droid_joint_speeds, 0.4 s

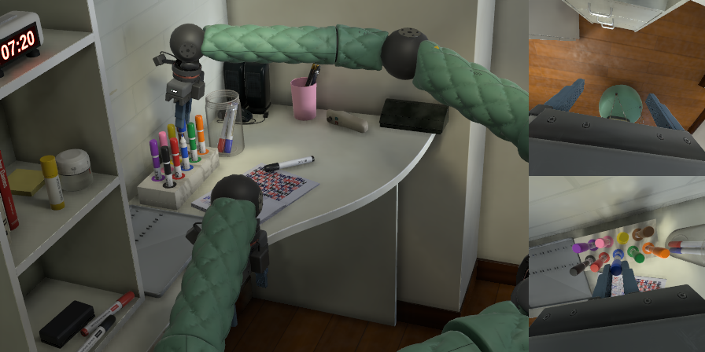R joints 100 34 -94 62 91 -84 24, 1044 -307 933, 21 1 -98, 7 -100 0, 18. L joints 89 53 -80 126 95 -98 74, 613 187 866, 0 0 -100, 0 -100 0, 110. Torso joints 458. Base. Camera 8 1191 1768, 42 -77 -49, -89 -45 -7

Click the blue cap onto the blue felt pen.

[-0.01, -0.01, 0.00, -0.01, 0.00, 0.00, 0.00, 1.00, 0.00, 0.00, 0.00, 0.00, 0.00, 0.00, 0.00, 0.00, 0.000, 0.000, 0.000, 0.000]
